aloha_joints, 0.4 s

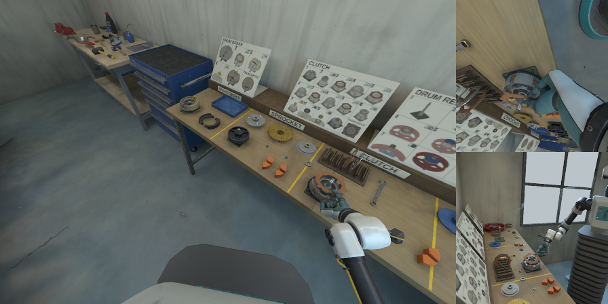R joints -20 28 121 13 -52 -155, 428 -358 83, 99 -7 -11, -11 9 -99, 0, tips 15 40 124, 17 53 125, 6 45 63, -10 42 56, -22 42 51. Torso joints 428. Base. Camera 68 7 678, 65 10 -75, 15 -99 0
[-0.353, 0.493, 2.109, 0.233, -0.909, -2.712, 0.00, 0.015, 0.040, 0.124, 0.017, 0.053, 0.125, 0.006, 0.045, 0.063, -0.010, 0.042, 0.056, -0.022, 0.042, 0.051, 0.428, 0.000, 0.000, 0.000]

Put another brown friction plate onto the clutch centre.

[-0.337, 0.460, 2.062, 0.240, -0.909, -2.755, 0.00, 0.017, 0.051, 0.120, 0.018, 0.041, 0.121, 0.006, 0.045, 0.063, -0.011, 0.042, 0.057, -0.021, 0.041, 0.052, 0.428, 0.000, 0.000, 0.000]
